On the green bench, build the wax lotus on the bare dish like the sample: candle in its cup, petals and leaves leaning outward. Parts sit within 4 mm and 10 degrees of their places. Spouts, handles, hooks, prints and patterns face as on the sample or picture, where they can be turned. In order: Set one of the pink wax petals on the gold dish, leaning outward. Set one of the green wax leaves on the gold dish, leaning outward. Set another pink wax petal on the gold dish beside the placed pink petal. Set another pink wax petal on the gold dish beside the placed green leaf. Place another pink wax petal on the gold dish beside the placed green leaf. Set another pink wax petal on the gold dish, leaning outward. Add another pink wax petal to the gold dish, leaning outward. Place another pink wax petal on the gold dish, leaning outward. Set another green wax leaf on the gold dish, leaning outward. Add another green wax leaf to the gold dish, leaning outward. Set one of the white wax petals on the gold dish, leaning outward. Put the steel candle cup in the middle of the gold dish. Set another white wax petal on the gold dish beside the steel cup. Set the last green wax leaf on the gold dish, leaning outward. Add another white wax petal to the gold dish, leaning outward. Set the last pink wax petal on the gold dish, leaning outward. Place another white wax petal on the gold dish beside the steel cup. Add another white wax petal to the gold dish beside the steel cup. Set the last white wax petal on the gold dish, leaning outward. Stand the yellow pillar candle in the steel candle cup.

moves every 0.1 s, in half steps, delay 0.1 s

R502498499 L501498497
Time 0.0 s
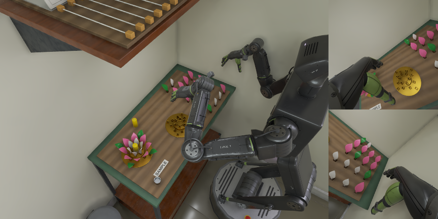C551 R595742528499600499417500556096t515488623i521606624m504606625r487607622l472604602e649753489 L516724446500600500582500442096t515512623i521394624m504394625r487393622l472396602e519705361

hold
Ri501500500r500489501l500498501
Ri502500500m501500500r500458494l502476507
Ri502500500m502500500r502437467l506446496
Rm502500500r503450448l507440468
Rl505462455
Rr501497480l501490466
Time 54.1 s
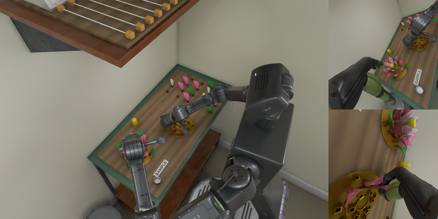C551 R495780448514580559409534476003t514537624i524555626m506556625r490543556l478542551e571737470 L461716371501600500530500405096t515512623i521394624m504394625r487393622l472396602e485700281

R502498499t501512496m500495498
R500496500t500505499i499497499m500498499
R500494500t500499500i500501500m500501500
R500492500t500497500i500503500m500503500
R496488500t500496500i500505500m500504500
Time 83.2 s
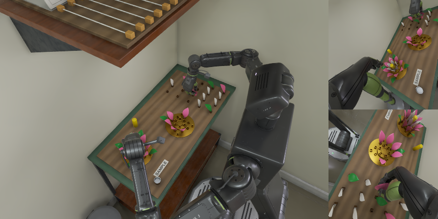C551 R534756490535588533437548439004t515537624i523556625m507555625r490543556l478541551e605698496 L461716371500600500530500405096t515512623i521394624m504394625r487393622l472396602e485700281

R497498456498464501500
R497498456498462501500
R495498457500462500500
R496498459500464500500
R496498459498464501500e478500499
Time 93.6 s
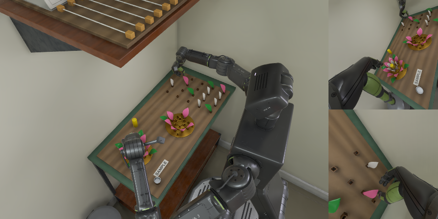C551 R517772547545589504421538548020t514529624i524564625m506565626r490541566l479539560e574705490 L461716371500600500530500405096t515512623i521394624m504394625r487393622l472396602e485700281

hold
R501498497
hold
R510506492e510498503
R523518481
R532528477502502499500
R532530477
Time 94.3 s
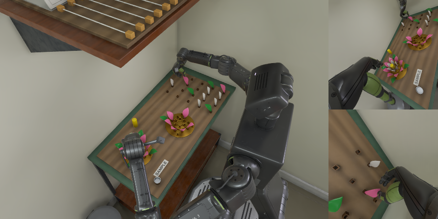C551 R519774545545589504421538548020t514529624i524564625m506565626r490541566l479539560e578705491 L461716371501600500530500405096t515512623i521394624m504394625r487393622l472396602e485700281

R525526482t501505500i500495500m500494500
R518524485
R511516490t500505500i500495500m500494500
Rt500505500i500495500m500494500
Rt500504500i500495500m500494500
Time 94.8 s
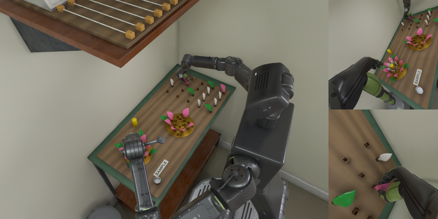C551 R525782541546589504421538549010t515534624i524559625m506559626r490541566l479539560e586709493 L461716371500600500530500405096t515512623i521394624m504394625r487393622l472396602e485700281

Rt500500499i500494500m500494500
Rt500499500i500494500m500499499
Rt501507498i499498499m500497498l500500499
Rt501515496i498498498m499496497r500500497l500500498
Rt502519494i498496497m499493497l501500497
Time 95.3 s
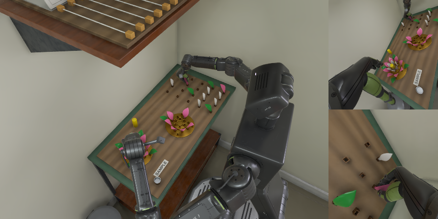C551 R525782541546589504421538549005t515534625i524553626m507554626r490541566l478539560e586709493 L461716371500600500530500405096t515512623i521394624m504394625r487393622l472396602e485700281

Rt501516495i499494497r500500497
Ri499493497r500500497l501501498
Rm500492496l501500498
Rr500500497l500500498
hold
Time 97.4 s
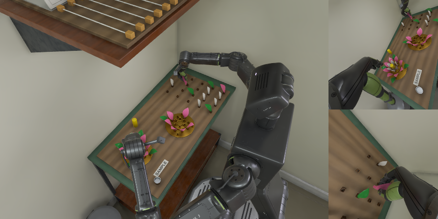C551 R521763523545589496432537563003t515537624i524555625m507554626r490542556l478541551e590702495 L461716371500600500530500405096t515512623i521394624m504394625r487393622l472396602e485700281

R478498406500524500500
R478498406501524502500
R480498405501524502500e460510489
R478498406500524500500
R478498406500524500500
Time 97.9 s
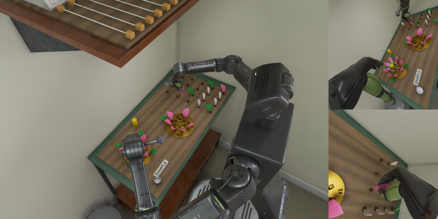C551 R514763496543589486448536577003t515537624i524555625m507554626r490542556l478541551e583705493 L461716371500600500530500405096t515512623i521394624m504394625r487393622l472396602e485700281

R479502408500524500500
R482514417500524500500
R484528429500524500500
R490542448500524500500
R495548468500522500500
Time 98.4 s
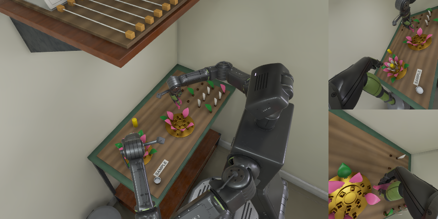C551 R509766473539589478467536587003t515537624i524555625m507554626r490542556l478541551e571712487 L461716371500600500530500405096t515512623i521394624m504394625r487393622l472396602e485700281

R499540485500516500500e486516486
R502526495501512502500
R502510499501506502500
hold
hold
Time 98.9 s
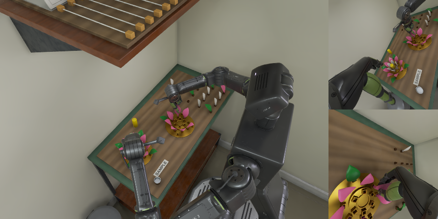C551 R508775468535590473480536591003t515537624i524555625m507554626r490542556l478541551e568716483 L461716371500600500530500405096t515512623i521394624m504394625r487393622l472396602e485700281

hold
hold
R503498501
R503498503
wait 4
R502500499500498500500
R502502499t502515495i499495498r500501500l500501500
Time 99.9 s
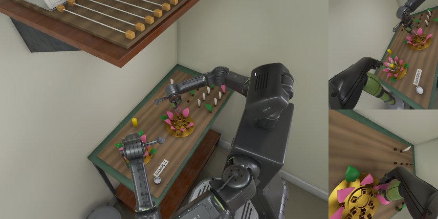C551 R508775468535589473480536591003t515537624i524555625m507554626r490542556l478541551e568716484 L461716371500600500530500405096t515512623i521394624m504394625r487393622l472396602e485700281

R502506499
R502508499
R502508499
R504508499
R504510499
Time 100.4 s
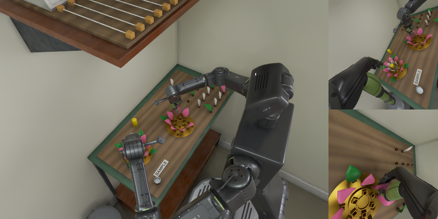C551 R508777468536589473479536591003t516537624i524555625m507554626r490543556l478542551e568717483 L461716371500600500530500405096t515512623i521394624m504394625r487393622l472396602e485700281

R503510501502500499500
R503508501
R502506499
hold
hold
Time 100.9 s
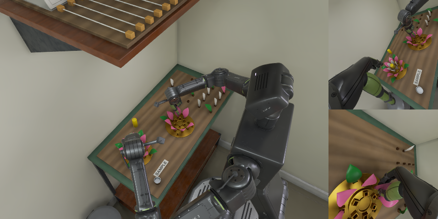C551 R508780468536589474479535591003t516537624i524555625m507554626r490543556l478542551e568718482 L461716371501600500530500405096t515512623i521394624m504394625r487393622l472396602e485700281

hold
R503496501t501509497i499496499m499495498
R501496502t500502500i500499500m500499500
R501494502t500498500i500502500m500502500
R501492504t500496500i500504500m500504500
R502488506t500493499i500508499m500509499r500499501l500499501
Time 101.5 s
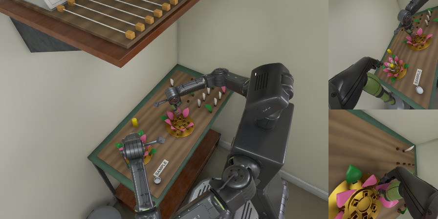C551 R508780468536589474479535591006t516535625i525556626m507556626r490543556l478542551e568718483 L461716371500600500530500405096t515512623i521394624m504394625r487393622l472396602e485700281

R502484510i500506500r500498504l500500503
R500476517t500498500m499504499l500499504
R499468526m499501500r500499507l501498506
R497464533i499500500
R496466536t499501500r500500504l500500502
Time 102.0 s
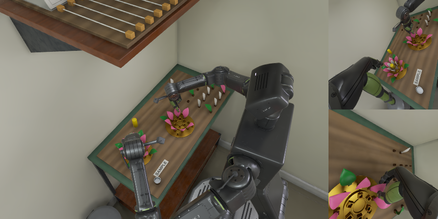C551 R507774472536590474479535591019t516530624i524563625m506564625r490541561l478540556e569715484 L461716371501600500530500405096t515512623i521394624m504394625r487393622l472396602e485700281

R502476529496496501500r500500502l500500502
R509484524492490503500r500500502
R515490535488484502500
R521496550484480502500t500499500i500501500
R526498565482478502500
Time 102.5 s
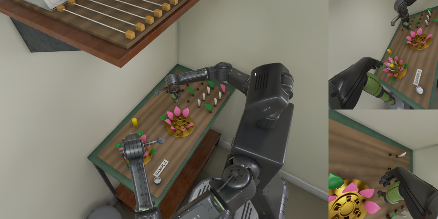C551 R508769481537589471472540587018t515531624i523563625m506564625r490540566l478540559e573712488 L461716371501600500530500405096t515512623i521394624m504394625r487393622l472396602e485700281

R530498576482478502500
R532500582482478502500e532482516
R532500580484478502500e519484512
R532498580483478500500e508490505
R531500578482476498500e496488501
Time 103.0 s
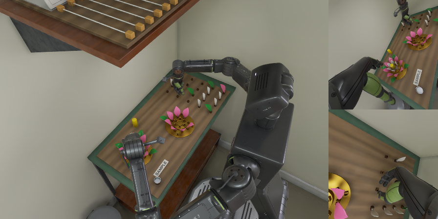C551 R515769502542584465455553572019t515530624i524564625m506564625r490541566l478540559e582708492 L461716371500600500530500405096t515512623i521394624m504394625r487393622l472396602e485700281

R529506573482476498500e482494496
R524514564482476498500
R518528544484476497500
R514538531486478497500
R506534517488484496500
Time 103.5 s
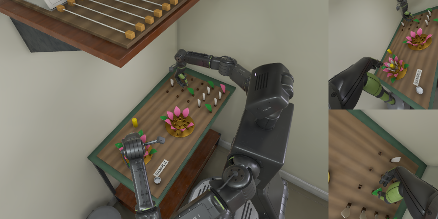C551 R522773521551576461442564550019t515530624i524564625m506564625r490541566l478540559e576707490 L461716371500600500530500405096t515512623i521394624m504394625r487393622l472396602e485700281

R503522503492488496500
R503508497
hold
hold
hold
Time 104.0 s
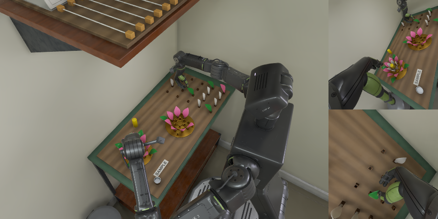C551 R523778524556573461439568540019t515530624i524564625m506564625r490541566l478540559e566708486 L461716371500600500530500405096t515512623i521394624m504394625r487393622l472396602e485700281

hold
hold
R502498495
R502498495
hold
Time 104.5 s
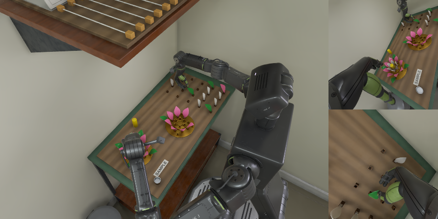C551 R523778524556573461439568541019t515530624i524564625m506564625r490541566l478540559e566708486 L461716371500600500530500405096t515512623i521394624m504394625r487393622l472396602e485700281

hold
R516502486
R532508476498500501500
R538512475
R532512477t500505500i500495500m500495500
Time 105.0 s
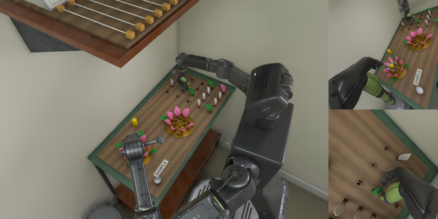C551 R527780520556573461439569540019t515530624i524564625m506564625r490541566l478540559e574710489 L461716371501600500530500405096t515512623i521394624m504394625r487393622l472396602e485700281

R525512482
R518510485t500505500i500495500m500495500
R509504490t500505500i500495500m500495500
R505500496t500505500i500495500m500495500
Rt500500499i500495500m500495500
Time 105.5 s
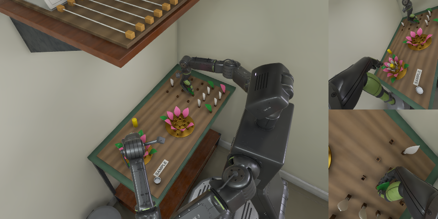C551 R532783517556573460439569540007t515535625i524557626m506557626r490541566l478540559e583712491 L461716371500600500530500405096t515512623i521394624m504394625r487393622l472396602e485700281

Rt500499500i500494500m500494500
Rt501506499i500499500m500498499
Rt501513497i499498498m500498498r500500498l501500499
Rt502519494i499497497m499497497r500500497l501500497
R501494497i498494497m499494496
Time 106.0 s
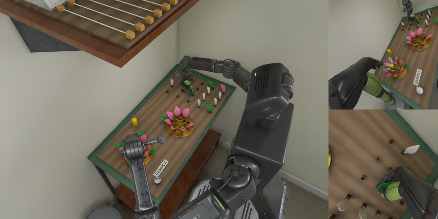C551 R532783517556572460439569540003t515536625i524555625m507555626r490541565l479540559e583712491 L461716371500600500530500405096t515512623i521394624m504394625r487393622l472396602e485700281

R499492498m499493496r500500497l501500497
R500486500t502514495m500492496r500500497
R500482500l500500498
R500478500r500500497l500500498
R501474497
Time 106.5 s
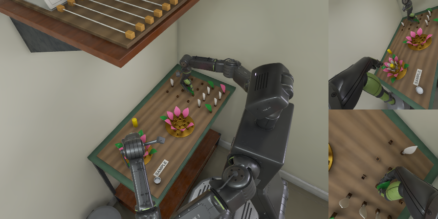C551 R532780517556572460439569540002t515538624i523555625m507555625r491540561l479540555e584711491 L461716371500600500530500405096t515512623i521394624m504394625r487393622l472396602e485700281

R500474494500506500500t501514495i499492497r500500497l500501498
R498478488500514500500
R494482479500522500500
R493488469502530499500r499501499l500501498e514496503
R489494459502534499500e516498503
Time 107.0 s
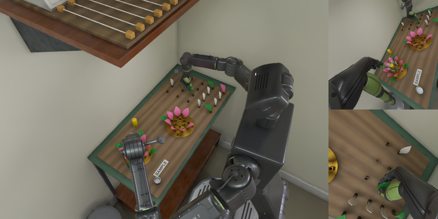C551 R530775513551573453445569547002t515538624i524555625m507555625r491540558l479541552e586709492 L461716371500600500530500405096t515512623i521394624m504394625r487393622l472396602e485700281

R485496454501536502500e516502503
R483498449501536502500r500501499
R483498449500536500500
R484496451500536500500
R483496449502536499500r500502499
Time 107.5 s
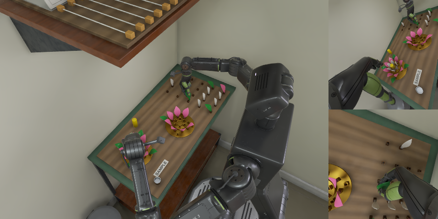C551 R525774500532573440464568563002t515538624i524555625m507555625r490542556l478541551e591710493 L461716371500600500530500405096t515512623i521394624m504394625r487393622l472396602e485700282

R483498449502536499500
R483498449500536500500
R485498448500536500500
R483496449502534499500
R485498452502534499500
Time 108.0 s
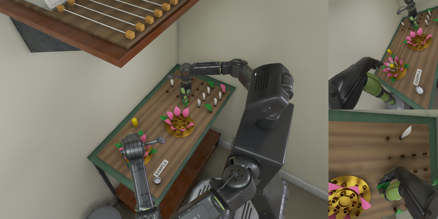C551 R520774485511573433488568573002t515538624i524555625m507555625r490543556l478541551e594712493 L461716371500600500530500405096t515512623i521394624m504394625r487393622l472396602e485700282

R487498454500536500500
R491500463500536500500e499502498
R494502472500534500500
R497504486500526500500
R500504494500516500500
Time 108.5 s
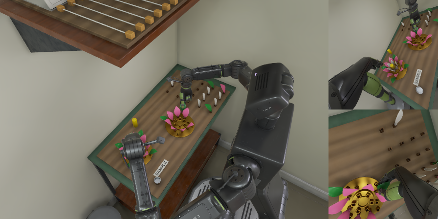C551 R516775476492574433511567573002t515538624i524555625m507555625r490543556l478541551e594713492 L461716371500600500530500405096t515512623i521394624m504394625r487393622l472396602e485700281

R501500497500508500500
hold
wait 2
R501498497
R501498497503498503500
R500500496506492504500
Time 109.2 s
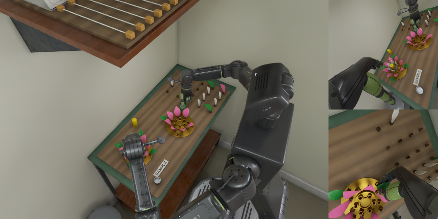C551 R516775475487574434517567572002t515538624i524555625m507555625r490543556l478541551e594714492 L461716371500600500530500405096t515512623i521394624m504394625r487393622l472396602e485700281

R501502497506492504500
R499504498
R502506499
R502508499
R502510499
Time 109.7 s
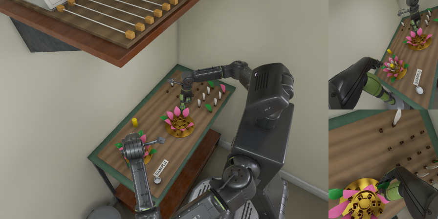C551 R516777475488576436512565575002t515538624i524555625m507555625r490543556l478541551e595714492 L461716371500600500530500405096t515512623i521394624m504394625r487393622l472396602e485700281

R501510497
R502510499
R502508499
R501506497
hold
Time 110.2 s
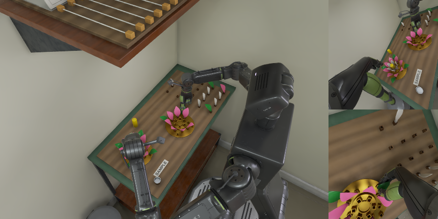C551 R516780475488576436512565575002t515538624i524555625m507555625r490543556l478541551e595716491 L461716371500600500530500405096t515512623i521394624m504394625r487393622l472396602e485700281

hold
R503498501t501512496i498494498m499493497
R501496502t500505499i499497499m500497499
R501496502t500499500i500501500m500501500
R503494503t500497500i500503500m500503500
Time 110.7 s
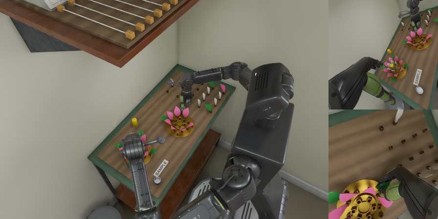C551 R515780475488576436512565575003t515537625i524555625m507555626r490543556l478541551e595716491 L461716371500600500530500405096t515512623i521394624m504394625r487393622l472396602e485700281

R505492507t500496500i500505500m500505500
R504488511t500493500i500507500m500508500r500498504l500500502
R505484519t500495500m500506500l500499503
R507480530r500498507l501498506
R509480535r500500504l500499503
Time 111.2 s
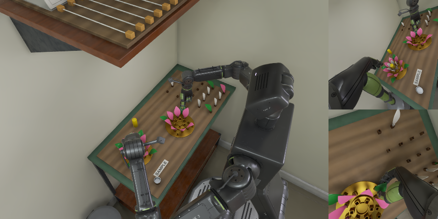C551 R516778479487576436512565575018t515530625i524563625m507564626r490541559l478541553e596715492 L461716371500600500530500405096t515512623i521394624m504394625r487393622l472396602e485700281

R511482536500498500500r500500504
R512486527500492500500l500500502
R514488520500488500500r500500502
R520492527498480501500
R532494540498470501500i500501500r500499501l500500502
